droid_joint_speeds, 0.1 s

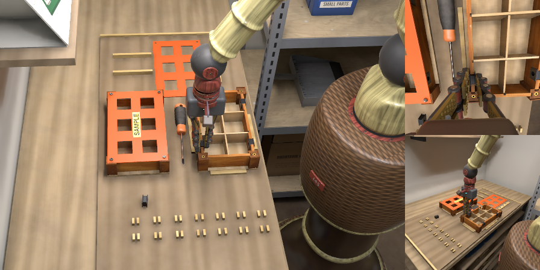R joints 24 6 43 100 0 30 89, 460 -190 75, 0 0 -100, -92 40 0, 12. Torso joints 299. Base. Camera 978 623 1208, -35 -55 -75, -87 48 5

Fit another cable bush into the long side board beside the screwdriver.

[0.00, 0.03, 0.02, -0.02, 0.00, -0.04, 0.00, 1.00, 0.000, 0.000, 0.000, 0.00]
